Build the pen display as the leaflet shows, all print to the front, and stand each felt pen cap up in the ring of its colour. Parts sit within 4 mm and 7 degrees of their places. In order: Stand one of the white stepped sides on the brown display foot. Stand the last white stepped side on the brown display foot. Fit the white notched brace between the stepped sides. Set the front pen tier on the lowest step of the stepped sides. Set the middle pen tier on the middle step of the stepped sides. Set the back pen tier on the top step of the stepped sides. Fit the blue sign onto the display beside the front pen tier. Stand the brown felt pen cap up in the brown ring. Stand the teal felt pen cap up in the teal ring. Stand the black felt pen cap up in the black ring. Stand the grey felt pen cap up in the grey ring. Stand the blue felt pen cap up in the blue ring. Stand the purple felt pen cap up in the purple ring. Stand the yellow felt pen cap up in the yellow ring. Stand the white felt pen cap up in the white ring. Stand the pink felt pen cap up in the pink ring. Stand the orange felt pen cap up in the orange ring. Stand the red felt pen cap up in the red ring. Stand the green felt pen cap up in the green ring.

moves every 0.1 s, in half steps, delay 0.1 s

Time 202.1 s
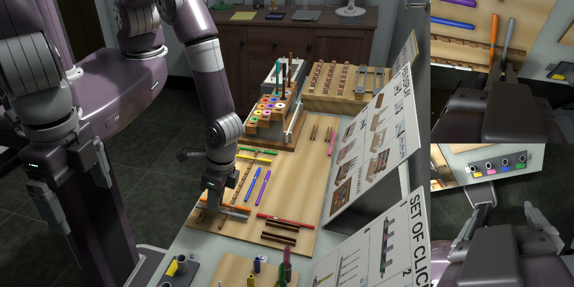C534 R442596350500600500467500406094e420481384 L488657411484599506465500406016e479538433

hold
hold
L499516502
L499530502499502498500
L499532502
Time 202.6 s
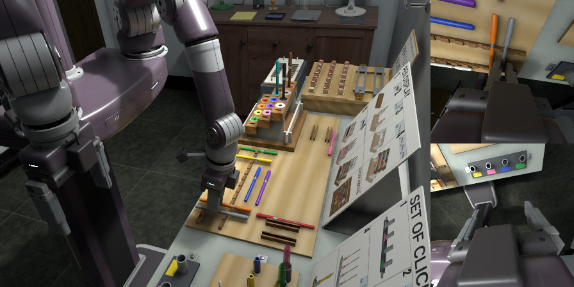C534 R442596350500600501467500406094e420481384 L488657411484599506465500406016e479539433

L499522502
L499514502
L499508502
hold
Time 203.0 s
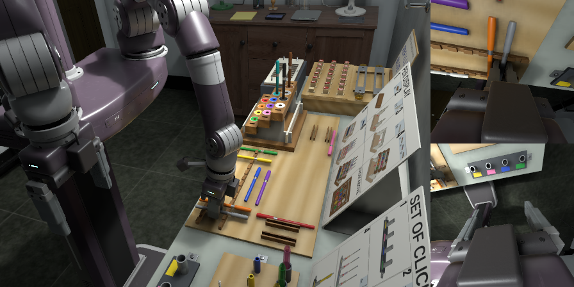C534 R442596350500600501467500406094e420481384 L488664411485599507464501407016e479544432

hold
L501502502500500500484
hold
hold
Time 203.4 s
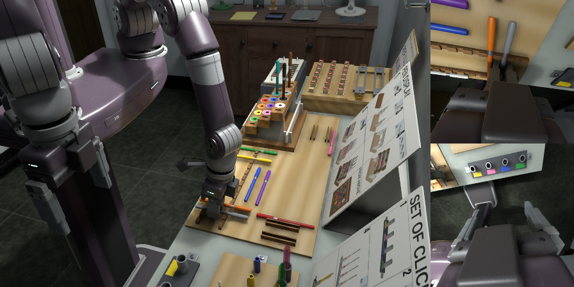C534 R441596350500600500467500406094e420481384 L488664411485599506464500407011e479544432

hold
hold
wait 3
L499470504
L500438508
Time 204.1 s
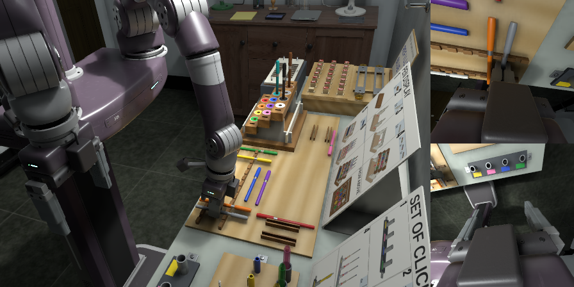C534 R441596350500600500467500406094e420481384 L488663411485599506464501407008e479544432

L507422533
L514426562500498500500
L522440583500492500500
L524456591501486498500
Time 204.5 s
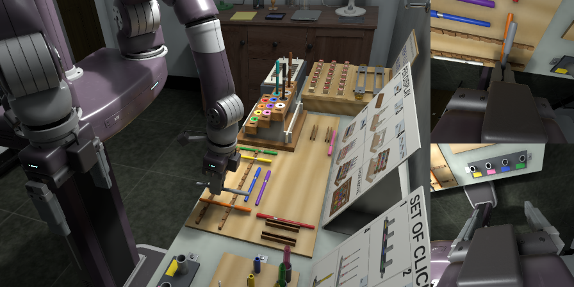C534 R442596350500600501467500406094e420481384 L490648419485599505466499406008e479530438

L526466592501480496500
L525470588498478492500
L525472587497478490500
L525472587497480488500
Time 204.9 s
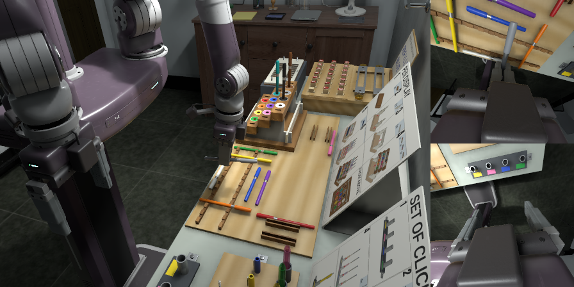C534 R442596350500600501467500406094e420481384 L495641437488599501479499402008e483520451

L527474586498480484500
L528476584497480482500
L527476580497480480500
L529476577496482478500
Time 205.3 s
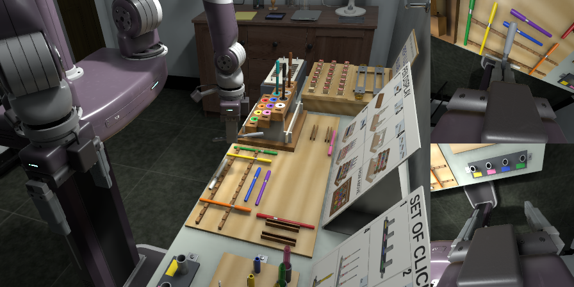C534 R442596350500600501467500406094e420481384 L501636454499600497493497400008e483513464

L528478573496482478500
L527480570494480479500e507478544
Re503496495 L527480570494482477500e514478544
L528480569495484474500e504484547
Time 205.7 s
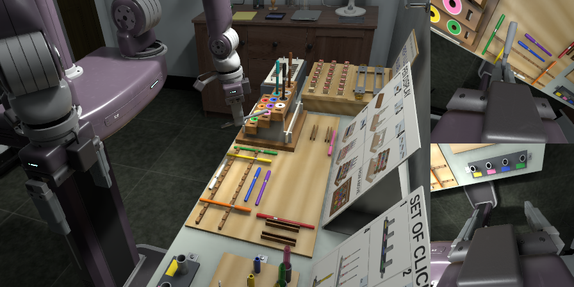C534 R441595350500600501467500406094e421481383 L506631468515599494506493400008e482508475

L531478570499482471500
L529476571500482469500
L531474572502484467500
L533472572505486464500
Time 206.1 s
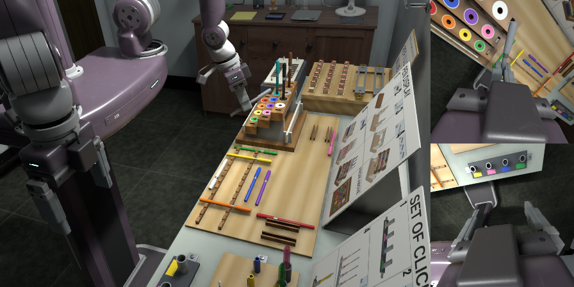C534 R442596350500600500467500406094e421481383 L513627483536593495516489402008e481505485

L535472571507488463500
L537470571508488461500
L544466571514490457500
L548462572517492454500
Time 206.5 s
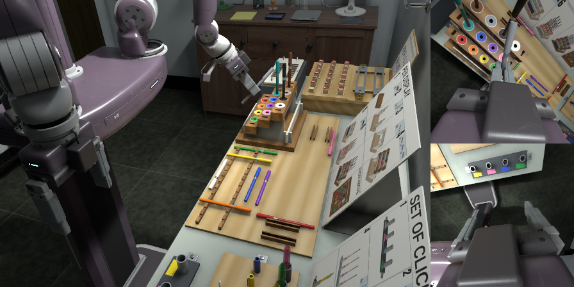C534 R442596350500600500467500406094e421481383 L520621497560580503521488403008e479506493

L561458569524496448500
L575458559527502445500
L590478536520504459500
L595502514513504478500
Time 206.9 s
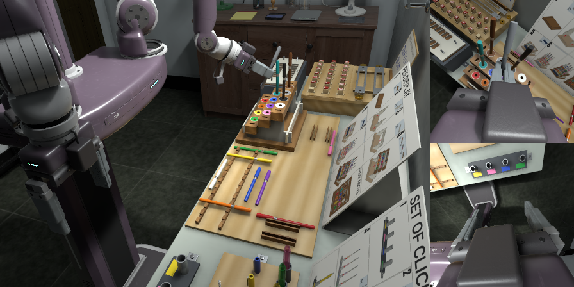C534 R441596350500600500467500406094e421481383 L532614509581557513519496402008e480513500

L582516505506502490500
L562520507
L533512506
hold
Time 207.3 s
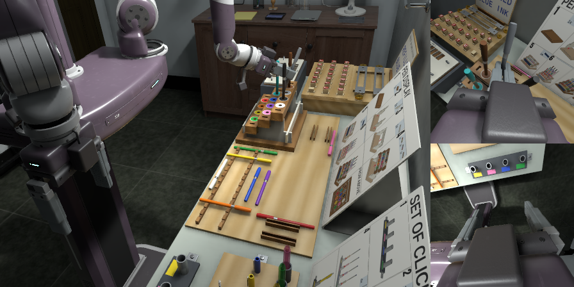C534 R442596350500600500467500406094e421481383 L549617511587547515517499401008e488522500

hold
L498498501
hold
hold
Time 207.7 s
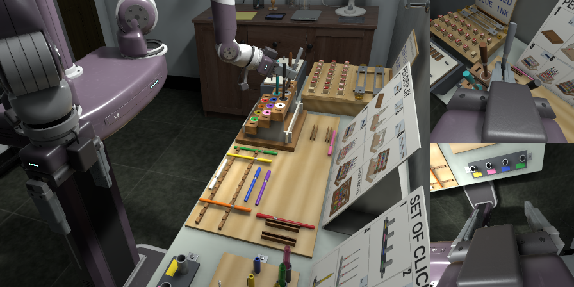C534 R442596350500600500467500406094e421481383 L551618512587547515517499401008e488522500

L498506501
L498510499
L498510499
L500508500
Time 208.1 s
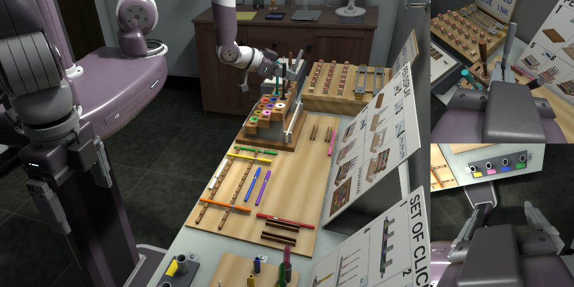C534 R442596350500600500467500406094e421481383 L551619512587547515517499401008e489524500

L498504501502500493500
L496502501503500487500
L489500499504500476500
L487498497504500470500
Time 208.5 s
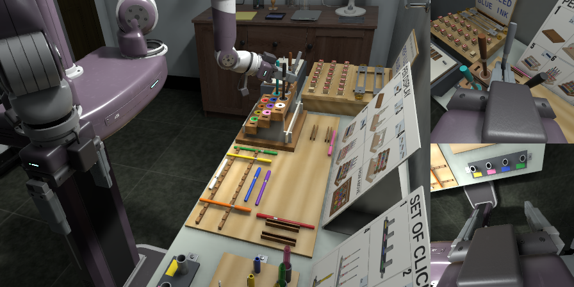C534 R442596350500600500467500406094e421481383 L550620512589543515517500401008e490527500

L487500497504500474500
L490502501502500483500
L494502502502500491500
L496500501
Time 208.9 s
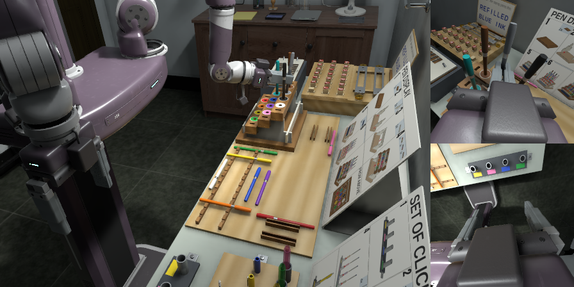C534 R442596350500600500467500406094e421481383 L548621511595527516517499401008e491536501

hold
hold
hold
hold
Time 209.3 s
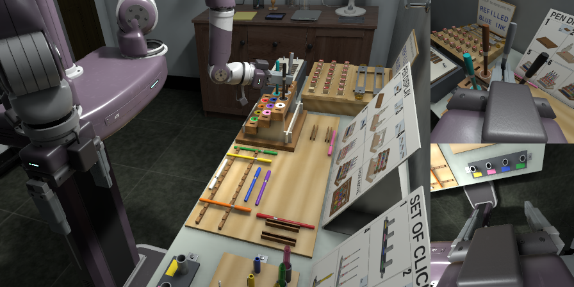C534 R442596350500600500467500406094e421481383 L548621511595525516517500401008e491537501

hold
L496506499500500494500
L493514498503500487500
L492514500503500489500e511540503
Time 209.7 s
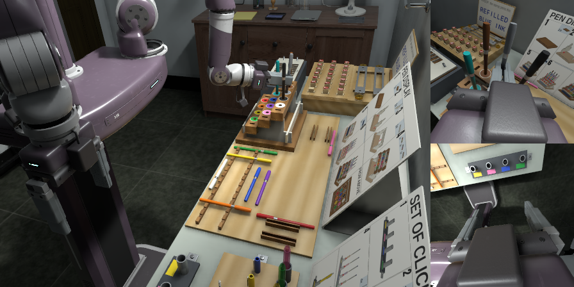C534 R442596350500600500467500406094e421481383 L548622511596523516517499401008e491539501

L494510500500500494500e516526506
Le509514502
L498502501499500498511
hold
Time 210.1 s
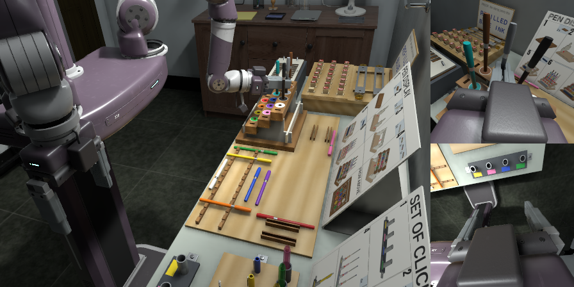C534 R442596350500600500467500406094e421481384 L547624511597518516517499401009e494545502

hold
hold
hold
hold
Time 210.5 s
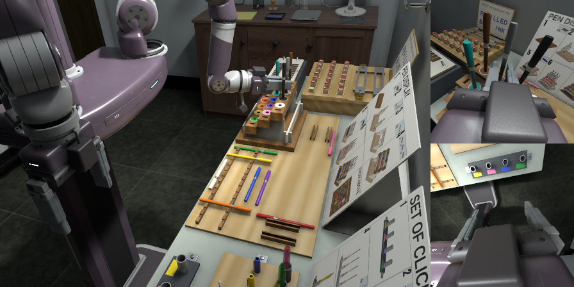C534 R442596350500600500467500406094e421481384 L547624511597518516517499401019e493545502

hold
hold
hold
hold
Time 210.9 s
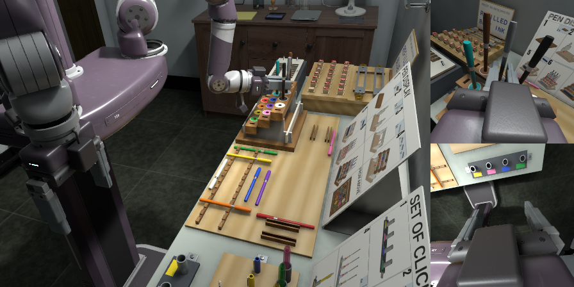C534 R442596350500600500467500406094e421481384 L547624511597518516517499401019e493545502

hold
hold
hold
hold
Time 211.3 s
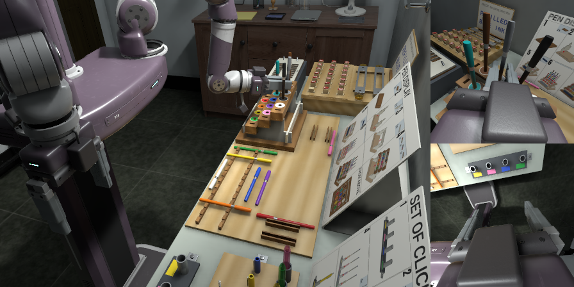C534 R442596350500600500467500406094e421481384 L547624511597518516517499401019e493545502

hold
hold
hold
L465492495
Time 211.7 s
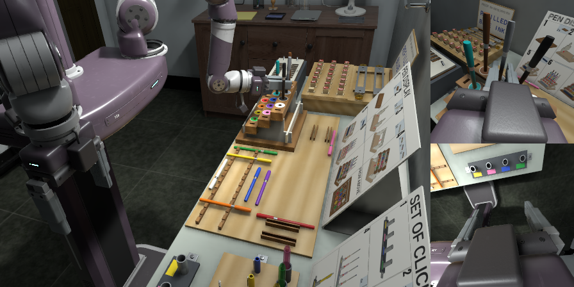C534 R442596350500600500467500406094e421481384 L547624511597518516517499401019e493545502

Re502500499 L437486490e494494502
L448488493e492496502
Le487498497
L494498500497500503497
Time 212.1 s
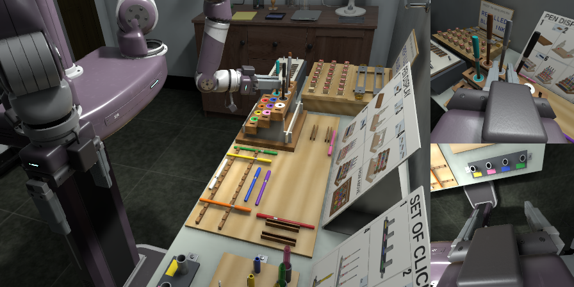C534 R442596350500600500467500406094e421481383 L538622510597518516517499401019e492544502

L473502491474494519500
L447504481449488536500
L441510466434484548500
L444518453432482555500
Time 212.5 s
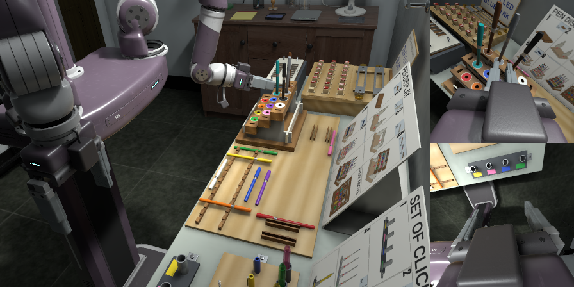C534 R442596350499600500467500406094e420481384 L533623508593534516522484404016e489536500

L454522442439480559500
L462526435448478561500
L470528431456476561500
L473528430464476559500
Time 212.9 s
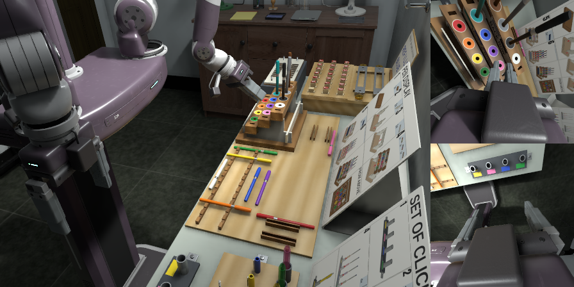C534 R442596350500600500467500406094e420481384 L523628494565576503552458425016e487517494

L477528429474478559500
L480530431482478556500
L481530428489478554500
Re500498500 L483530428497478550500e516520450
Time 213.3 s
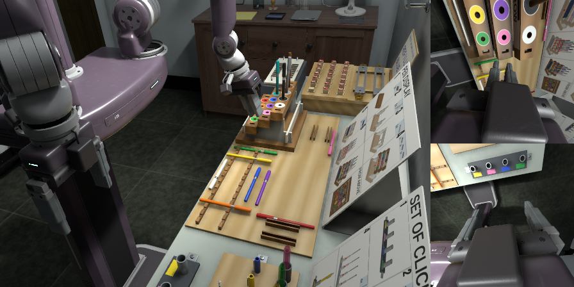C534 R442596350500600500467500406094e420481384 L518635480530595496578474443016e490511484

Re500498500 L486528431492480541500e484538469
L488526431485480529500
L490522424479478522500
L491530411472478520500
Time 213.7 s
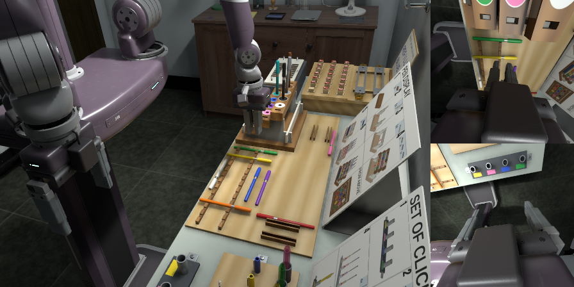C534 R442596350500600500467500406094e420481384 L516641466504600492590493457016e490518477

L492542392466478521500
L488548385470486518500
L485548394477498514500
L483544420486506508500
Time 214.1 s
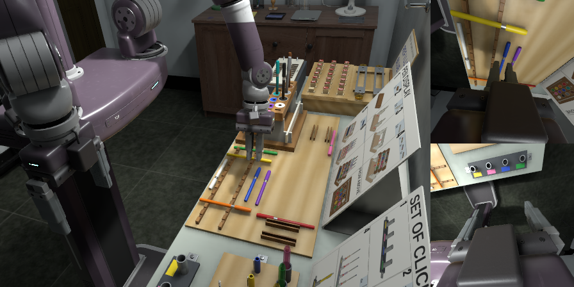C534 R442596350500600500467500406094e420481384 L514651444492596474595499470016e491530471

L484540446490510503500
L489526472
hold
hold
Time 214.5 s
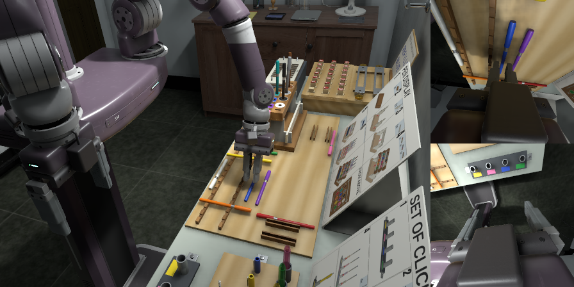C534 R442596350500600500467500406094e420481384 L511658434488594469594500465016e492540465

L500498500
hold
hold
hold
L500510500
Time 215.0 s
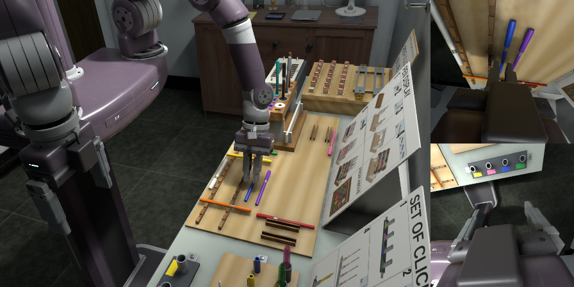C534 R442596350500600500467500406094e421481384 L511658434489594469594500465016e492540465

L499520498501500502500
L499522498
L498518501
L498512501
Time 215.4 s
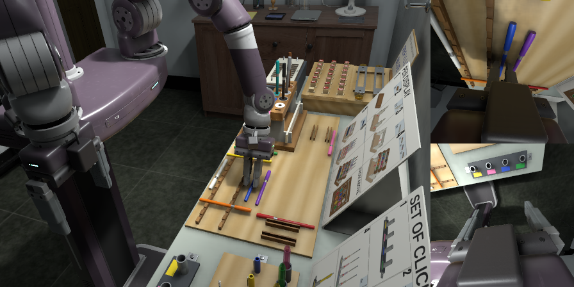C534 R442596350500600500467500406094e421481384 L511661433488594469594501465016e493543464

L499508502
hold
hold
hold
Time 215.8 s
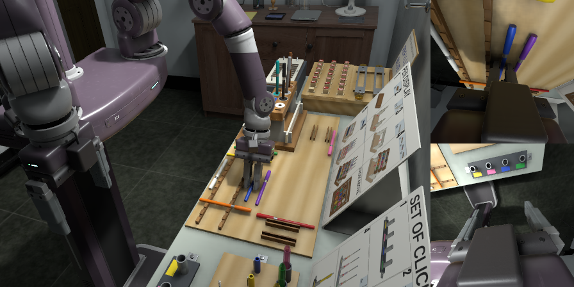C534 R441596350500600500467500406094e421481384 L511663433488594469594501465016e493545464

L499502502500500500484
hold
L499502502
hold
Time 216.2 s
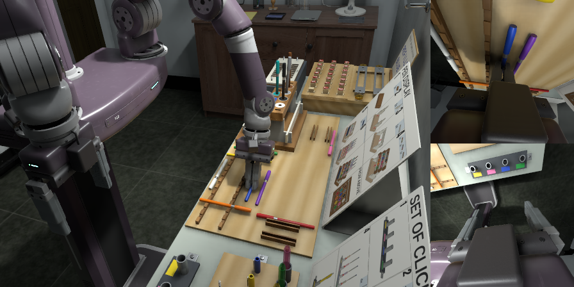C534 R442596350500600500467500406094e421481384 L512663433488594469594500465008e493545464

hold
hold
hold
hold
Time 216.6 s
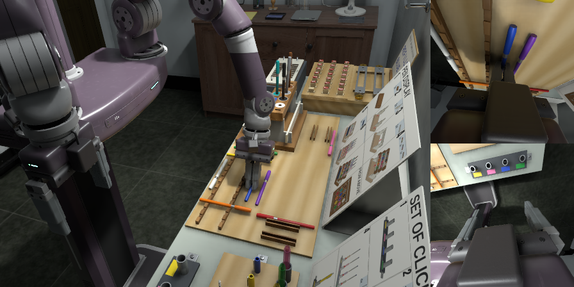C534 R442596350500600500467500406094e421481384 L512663433488594469594500465008e493545464

hold
hold
hold
hold
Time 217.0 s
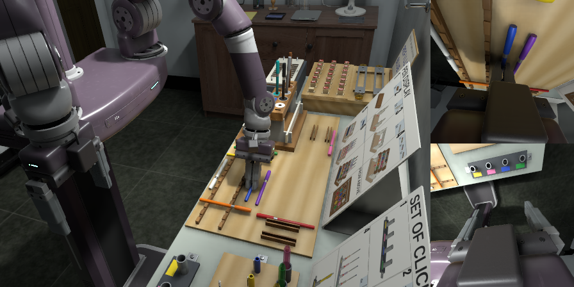C534 R442596350500600500467500406094e421481384 L512663433488594469594500465008e493545464

hold
L499470502
L500434506502500499500
L503410528505502495500
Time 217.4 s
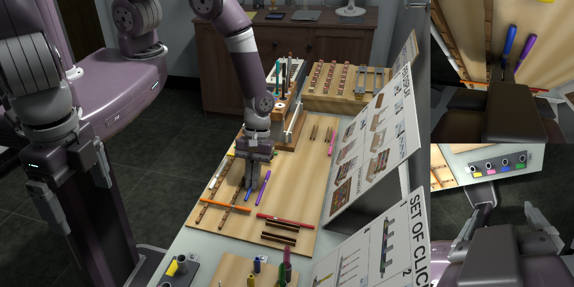C534 R442596350500600500467500406094e421481384 L511663433488594469594501465008e493543464

L506406556510506491500
L512412584519512487500
L516424601528518482500
L519434611534522479500
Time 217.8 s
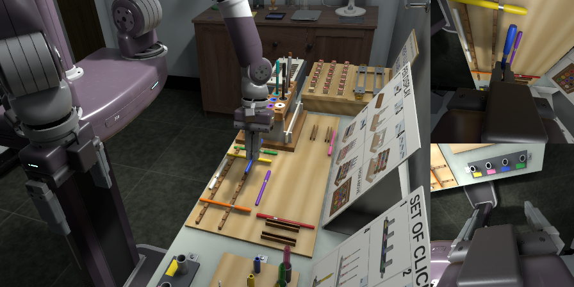C534 R441596350500600501467500406094e421481384 L513642443494597476592496461008e489524469

L521442612535524476500
L520452600523516471500
L519460588508508467500
L519466582501506465500
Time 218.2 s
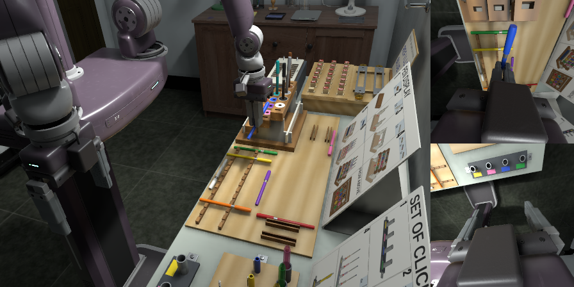C534 R442596350500600501467500406094e421481384 L517631463506600495585492448008e485509476

Re500498500 L520472575501508465500e449488549
Re500496500 L518478570511510470500e490484532
Re500496500 L518480570523510475500e521480515
L519484574529510478500
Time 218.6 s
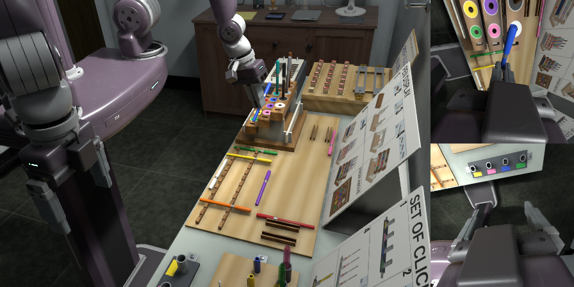C534 R441596350500600500467500406094e421481384 L521624479532595496576472442008e479505485

L519488574535510476500
L526488590549514473500
L534490605563516471500
L544498604569514472500
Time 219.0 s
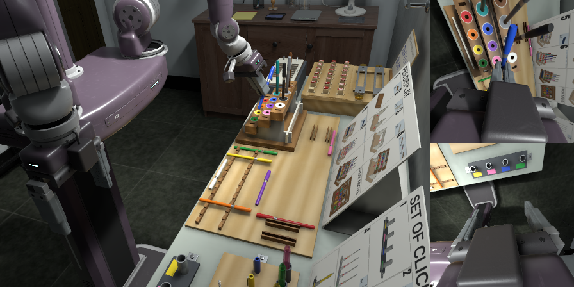C534 R442596350500600501467500406094e421481383 L526622496548586516566476429008e484504487

L549504591561510474500
L546512564543506483500
L535512538522502490500
L517506518509500496500
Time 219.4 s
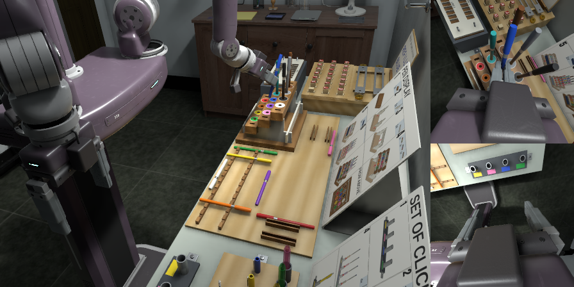C534 R442596350500600500467500406094e421481383 L536623514563565542557498418008e494516489

hold
hold
hold
hold
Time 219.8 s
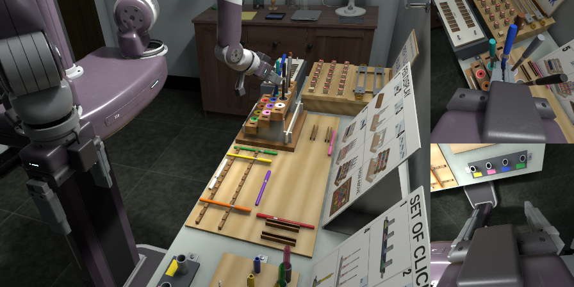C534 R442596350500600500467500406094e421481383 L538624516565562545557500418008e496519490

L498508501
L498514501
L498512501
L500506500499500498500
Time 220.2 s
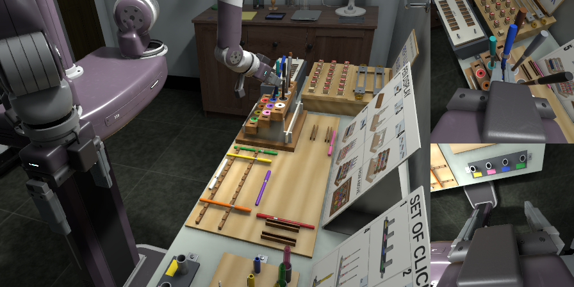C534 R442596350500600500467500406094e421481383 L538625516564562545557500418008e497521490

L498504501502500493500
L496504499507500488500
L491502496513500480500
L488502493518500475500
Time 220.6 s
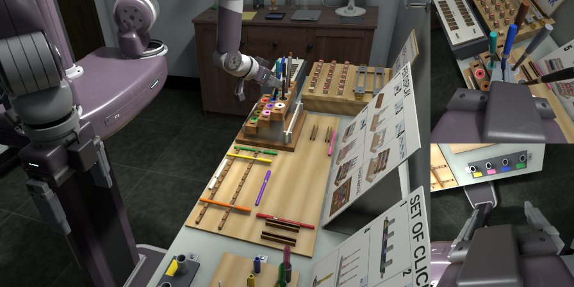C534 R442596350500600500467500406094e421481383 L538627516567558546557499418008e498524489

L488502493515500479500
L490504494511500487500
L495502497504500493500
hold
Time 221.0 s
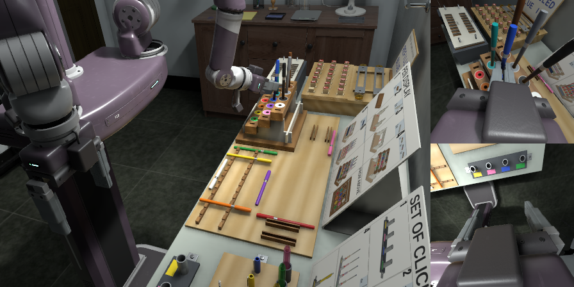C534 R442596350500600500467500406094e421481383 L536628515574543551557500418008e499534483

hold
hold
hold
L496508499505500495500
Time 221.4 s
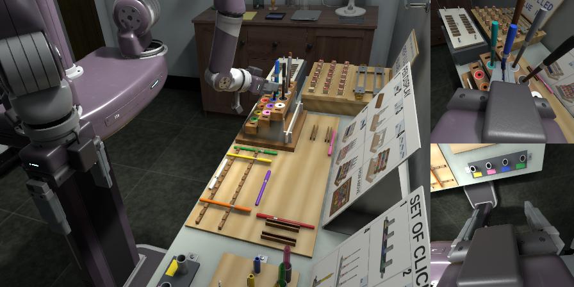C534 R442596350500600500467500406094e421481383 L536628515575542551557499418008e500535483

L493514498508500490500
L493514498506500490500
L496512499502500493500
hold
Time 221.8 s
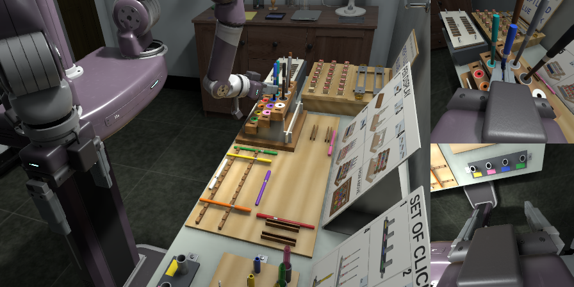C534 R442596350500600500467500406094e421481383 L536630514577537553557500418008e500541481

L498500501502500499511
hold
L498498501500500500500
hold
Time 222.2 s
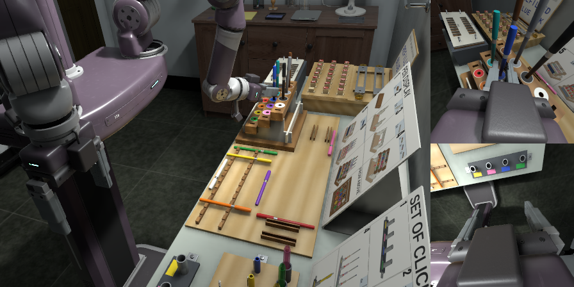C534 R442596350500600500467500406094e421481383 L535631514577535553557500418019e500543480

hold
hold
hold
hold
